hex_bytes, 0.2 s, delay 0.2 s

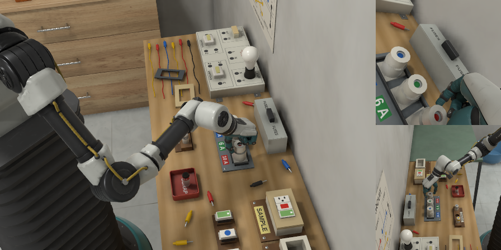R 83 1027 944, 0 100 -1, 81 0 58, 27, tips 15 18 124, 15 76 125, 6 44 74, -10 40 65, -21 39 59. Base. Camera 1093, -5 70 71, 100 7 0

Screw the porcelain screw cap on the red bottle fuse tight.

8027FA8028007F9440B8D800800800800800800800800800800800800800800800800800800
